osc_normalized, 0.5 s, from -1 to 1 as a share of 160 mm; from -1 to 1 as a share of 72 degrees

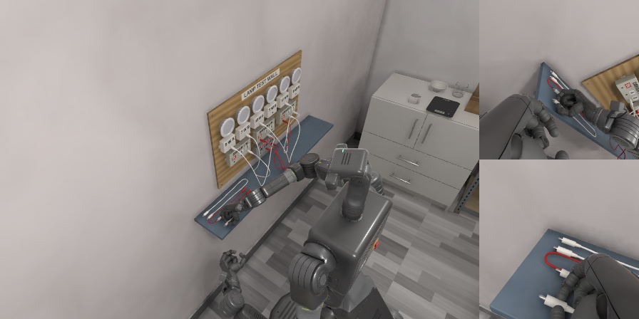R 511 67 879, -2 43 -90, 100 4 0, 0, tips 18 35 105, 19 55 108, 6 45 63, -10 43 56, -22 42 51. L 314 204 1009, 7 -100 -6, -94 -9 32, 9, tips 18 -30 106, 17 -65 108, 6 -43 74, -10 -40 66, -21 -39 60. Base. Camera -172 703 2149, 49 -54 -68, -77 -64 -5

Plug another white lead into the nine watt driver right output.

[0.000, -0.004, 0.077, 0.000, 0.000, 0.000, 1.00, -0.012, -0.069, 0.044, -0.014, 0.056, 0.042, 0.000, -0.001, -0.007, -0.002, 0.007, -0.013, -0.002, 0.002, -0.006, 0.005, 0.001, -0.002, 0.000, 0.000, 0.000, 0.80, 0.000, 0.000, 0.000, 0.000, 0.000, 0.000, 0.000, 0.000, 0.000, 0.000, 0.000, 0.000, 0.000, 0.000, 0.000, 0.000, 0.000, 0.000]
